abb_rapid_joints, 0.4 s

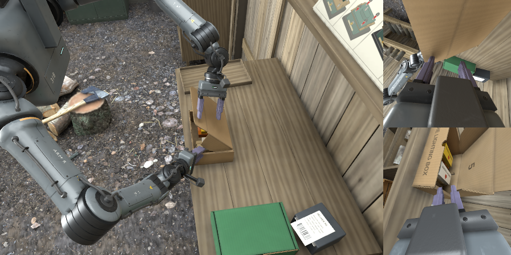R joints 58 49 -117 95 25 -1 -26, 504 -126 97, 59 70 -41, 27 31 91, 20. L joints 97 7 -125 68 -30 41 -97, 549 -64 236, -20 -53 -83, 97 -1 -23, 61. Torso joints 578. Base. Camera 445 -751 989, 4 65 -76, 99 -11 -5
T_ROB_R: MoveAbsJ [57.5,49.3,-116.7,94.6,25.1,-0.7,-26.0], vmax, fine, tool0;
T_ROB_R: g_MoveTo 20.0;
T_ROB_L: MoveAbsJ [97.0,6.8,-124.7,68.0,-29.9,40.9,-97.0], vmax, fine, tool0;
T_ROB_L: g_MoveTo 60.7;
Set_torso [578.3];
Set_base [0.0,0.0,0.0];

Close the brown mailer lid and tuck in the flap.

T_ROB_R: MoveAbsJ [57.1,48.7,-116.8,93.8,24.8,-1.3,-26.0], vmax, fine, tool0;
T_ROB_R: g_MoveTo 22.4;
T_ROB_L: MoveAbsJ [98.8,13.6,-125.5,89.1,-24.0,11.1,-100.7], vmax, fine, tool0;
Set_torso [576.9];
Set_base [0.2,0.1,0.0];
